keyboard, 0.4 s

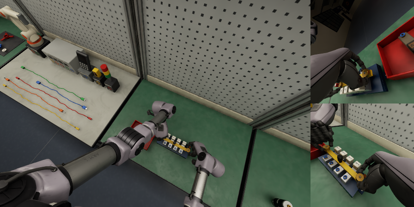R 213 902 119, -36 93 -2, 14 8 99, 12, tips 12 27 124, 22 65 125, 5 43 65, -12 40 58, -27 39 54. L 45 900 206, 27 96 -11, 18 7 98, 12, tips 15 -28 124, 22 -66 125, 5 -44 64, -12 -42 57, -28 -39 53. Base. Camera 1806, 0 90 44, 100 0 0

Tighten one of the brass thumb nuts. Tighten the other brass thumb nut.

R> z5 thumb -1 -4 0 index 0 3 0 L> z4 thumb 0 4 0 index 0 -2 0
